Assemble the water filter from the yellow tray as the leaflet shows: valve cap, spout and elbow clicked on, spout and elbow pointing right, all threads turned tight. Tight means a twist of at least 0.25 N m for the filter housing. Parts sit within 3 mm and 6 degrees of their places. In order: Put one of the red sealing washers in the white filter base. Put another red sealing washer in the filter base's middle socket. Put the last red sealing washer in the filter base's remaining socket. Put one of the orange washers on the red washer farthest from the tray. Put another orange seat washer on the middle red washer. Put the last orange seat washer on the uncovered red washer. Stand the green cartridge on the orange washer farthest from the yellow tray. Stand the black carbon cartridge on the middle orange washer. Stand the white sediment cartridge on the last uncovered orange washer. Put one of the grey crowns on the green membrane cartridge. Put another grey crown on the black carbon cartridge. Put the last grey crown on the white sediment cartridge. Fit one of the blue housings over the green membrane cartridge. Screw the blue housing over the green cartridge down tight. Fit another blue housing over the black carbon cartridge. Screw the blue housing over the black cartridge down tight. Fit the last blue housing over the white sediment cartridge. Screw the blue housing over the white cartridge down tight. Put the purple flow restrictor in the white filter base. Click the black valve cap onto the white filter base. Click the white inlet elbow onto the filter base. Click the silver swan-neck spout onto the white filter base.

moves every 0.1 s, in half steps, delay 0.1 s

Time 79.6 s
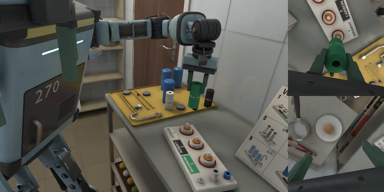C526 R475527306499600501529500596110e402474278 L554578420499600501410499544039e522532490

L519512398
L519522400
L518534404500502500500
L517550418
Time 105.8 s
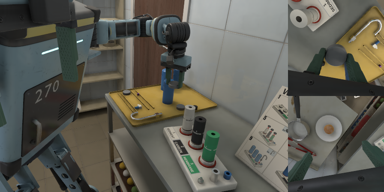C526 R475528306499600501529500596110e402474278 L538584446505600508419499558045e504535516

L533500403503502496500
L533500403503502496500e556494408
L535500403503502496500e548490406
L535498403503502496500
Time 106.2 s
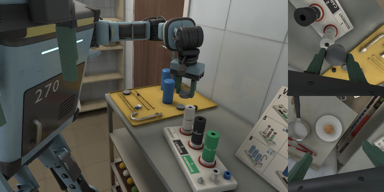C526 R475527306499600501529500596110e402474278 L546584425507599511419500559045e519535496

L533500403
L533498403501500496500
L533502403503502496500
L535506403
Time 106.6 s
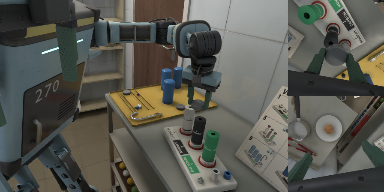C526 R475527306499600501529500596110e402474278 L553584403509599513419500559045e527534473

L533514409
L529524420500500498500
L519534449
L509536477
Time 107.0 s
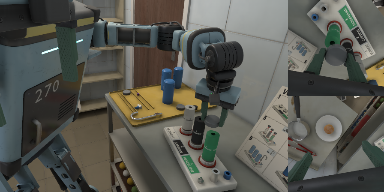C526 R475528306499600501529500596110e402474278 L560588384510599514420499559045e529535451

L503524495
hold
L500502502
hold
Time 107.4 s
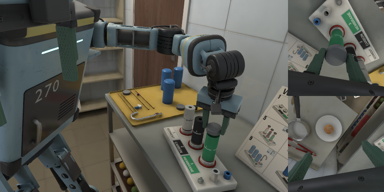C526 R475527306499600501529500596110e402474278 L560592383510599514420500560045e529537448

L500502500
L502508500500500498500
L502516500
L502516502500502498500
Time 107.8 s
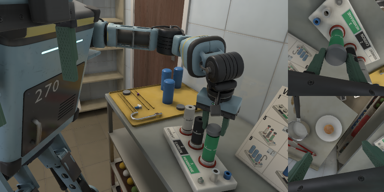C526 R475527306499600501529500596110e402474278 L560593383511598514420500560045e529538448

L502512500
L502506502
L501502504
L503500505
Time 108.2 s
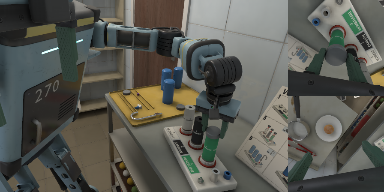C526 R475527306499600501529500596110e402474278 L561595383512598514420501560045e529539448

L503502505
L502504502497498504500
L500508500492500507500
L500508500488500510500
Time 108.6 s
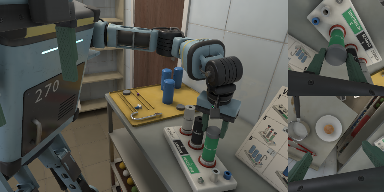C526 R475527306499600501529500596110e402474278 L561596384510599513420500560045e529539449

L500508500486500509500
L500510500486500509500
L498510498488500510500
L500506498
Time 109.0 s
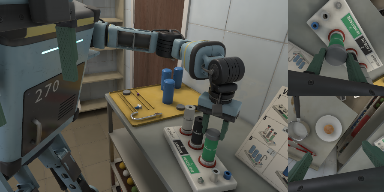C526 R475527306499600501529500596110e402474278 L561598384503600502420501560045e529542453

hold
hold
hold
L500502500500500500510
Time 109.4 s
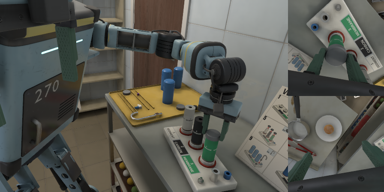C526 R475527306499600501529500596110e402474278 L561598383501600501420500560045e529543453

hold
hold
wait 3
L500478502
L498458508500502500505
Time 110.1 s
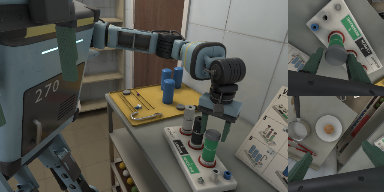C526 R475527306499600501529500596110e402474278 L561599383501600501420500560055e529543453

L498454538500512500500
L497462573500520500500
L496476597500526502500
L495488603500528502500
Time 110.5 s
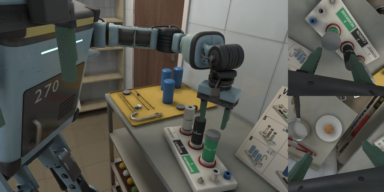C526 R475528306499600501529499596110e402474278 L561590392502600501425501566060e529539462

L494496607500530502500
L494500605502530500500
L494502607502530500500
L494500605500530502500
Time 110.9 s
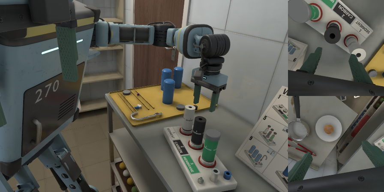C526 R475528306499600501529499596110e402474278 L559588415502600500442501581060e524538484

L494500605500530502500
L494502607502530502500
L494506605502528502500
L494508605500528500500e446492571
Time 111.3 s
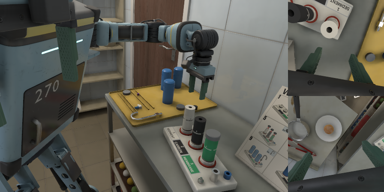C526 R475527306499600501529499596110e402474278 L558588439501600500462501593060e515538503

L494516607500530500500
L494522605502530500500
L494532599502528502500
L494544595500526502500
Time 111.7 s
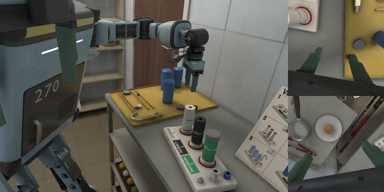C526 R475527306499600501529499596110e402474278 L556592462501600500484500599060e502538517

L496560587500524500500
L497572575502520500500
L499582555502516500500
L499588535500510500500
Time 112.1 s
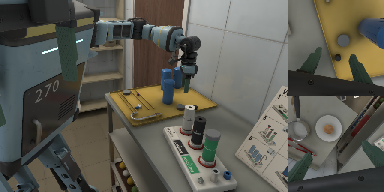C526 R475527306499600501529499596110e402474278 L555604481500600500502500600060e493540525

L499574516500504500500
L501552506500502498500
L500526500
L500508500
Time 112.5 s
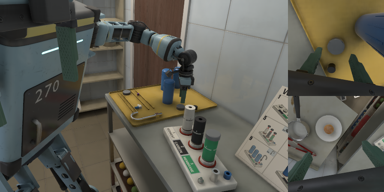C526 R475527306499600501529500596110e402474278 L555620486500600500507500600060e492543525

hold
hold
L498516498
L498530498
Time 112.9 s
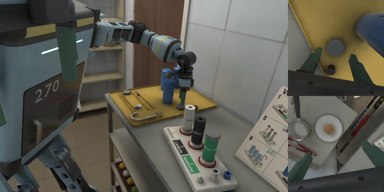C526 R475527306499600501529500596110e402474278 L555622486501600500507500600060e492543525

L498536500
L500534500
L500528500e509502494
L500520500
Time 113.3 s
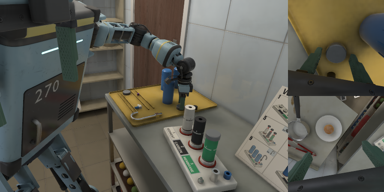C526 R475527306499600501529500596110e402474278 L555629486500600500507500600060e493546524

L500508500
hold
L500500500
L500500500500500500478
hold
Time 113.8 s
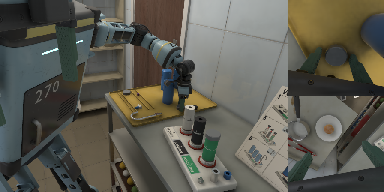C526 R475527306499600501529500596110e402474278 L555631486500600500507500600060e494545523

hold
hold
hold
hold
L500478500500500500490
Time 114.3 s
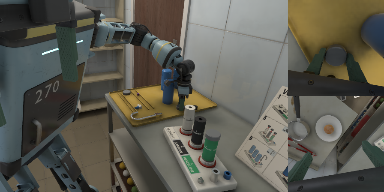C526 R475527306499600501529500596110e402474278 L555631486500600500507500600045e494545523

L500452498
L499428494
L498414489
L500404482
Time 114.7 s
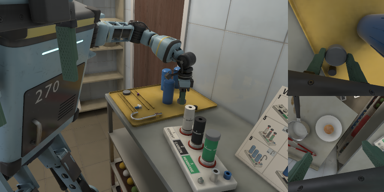C526 R475527306499600501529500596110e402474278 L555619485501600500507500600045e492543525

L500402471
L499406455500500500500
L500414441500500498500
L501426427501502496500
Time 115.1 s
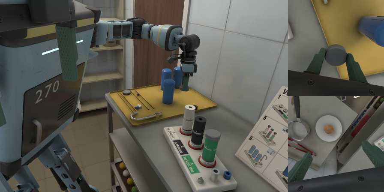C526 R475527306499600501529500596110e402474278 L555598477501600500507500600045e493539525

L500440414499502496500e541486468
L500456402499502494500e550488457
L501470396499502494500e551492453
L501486396499502494500
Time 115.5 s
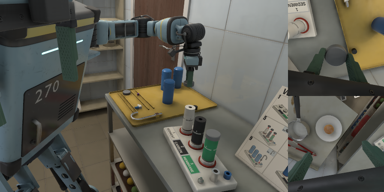C526 R475527306499600501529500596110e402474278 L555586457506600500509500600045e501536518

L502494394498502491500
L500498392498502491500
L500498392498504491500
L500500392500504492500
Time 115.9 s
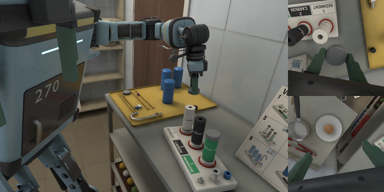C526 R475527306499600501529500596110e402474278 L555584434511599499510500599045e513536505

L500506394500502492500
L501514398499500494500e537502420
L501524408499502496500e530504427
L501532439
